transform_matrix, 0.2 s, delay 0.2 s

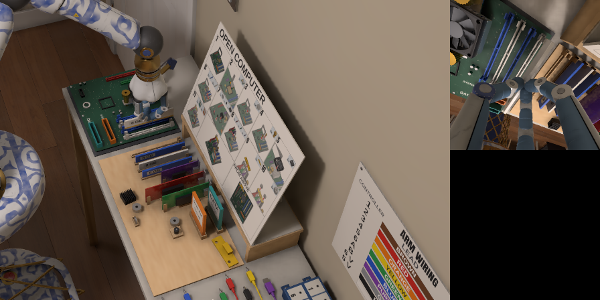R 522 85 86, 0 0 -100, 0 -100 0, 0, tips 0 -10 146, 5 5 145, -5 5 145. Base. Camera 121 -1083 1516, 29 55 -78, 91 -40 6
matrix: 1.000 -0.001 -0.003 0.522 -0.001 -1.000 -0.001 0.085 -0.003 0.001 -1.000 0.086; gripper: 0.000; thumb: 0.000 -0.010 0.146; index: 0.005 0.005 0.145; middle: -0.005 0.005 0.145
base: 0.000 0.000 0.000

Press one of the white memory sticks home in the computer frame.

matrix: 1.000 -0.001 0.000 0.522 -0.001 -1.000 0.002 0.085 0.000 -0.002 -1.000 0.079; gripper: 0.045; thumb: 0.000 0.023 0.121; index: -0.029 -0.018 0.107; middle: 0.030 -0.017 0.107
